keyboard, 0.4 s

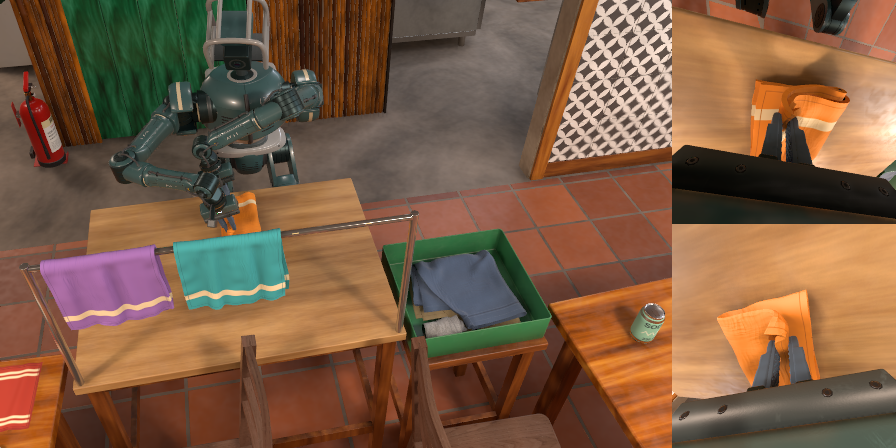R -317 1399 1440, 21 96 16, -95 24 -19, 13. L -343 1396 1571, 28 96 -8, 95 -26 19, 7. Base. Camera 2242, 1 69 72, 100 -1 0

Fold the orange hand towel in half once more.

R> f1 x6 L> a1 f1 x2
